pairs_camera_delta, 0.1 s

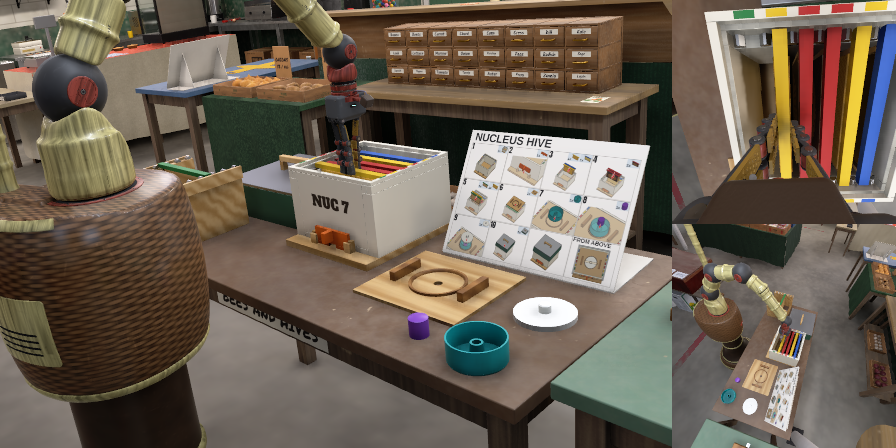R 40 -147 1742, 11 94 34, 73 -31 61, 19. Base. Camera 676, -12 -93 -35

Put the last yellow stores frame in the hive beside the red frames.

position x=+0 y=+4 z=+3 rotation rx=+0.0 ry=-0.2 rz=-0.1 grip=-10 | base forward=+0 left=+0 turn_left=+0.0
